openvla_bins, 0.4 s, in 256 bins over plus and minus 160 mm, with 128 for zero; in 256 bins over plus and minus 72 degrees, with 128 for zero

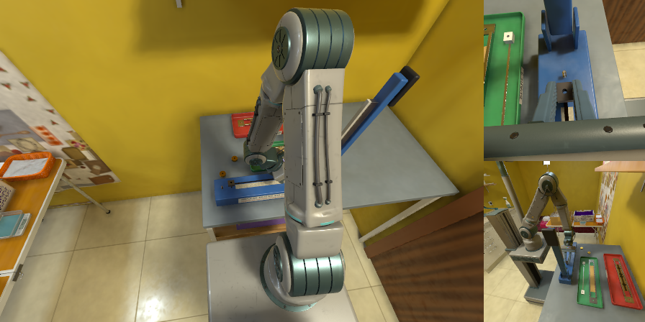R 196 48 773, 70 35 63, 14 80 -59, 19. Base. Head -8 54. Camera 759, 0 -59 -81

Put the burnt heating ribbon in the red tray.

128 126 125 128 128 128 26 128 128 128 128 128
